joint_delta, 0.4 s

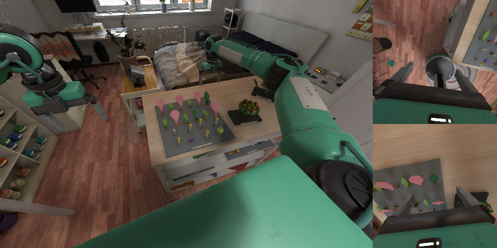R joints 91 41 -90 56 91 -94 18, 746 -417 1016, -7 -1 -100, -6 -100 2, 110. L joints 103 46 -84 115 -75 100 -108, 502 192 1143, 0 0 -100, 0 -100 0, 110. Torso joints 654. Base. Camera 138 -19 1444, 60 -24 -76, -36 -93 1

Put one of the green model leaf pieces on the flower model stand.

R459498507494492538500450 B500500500
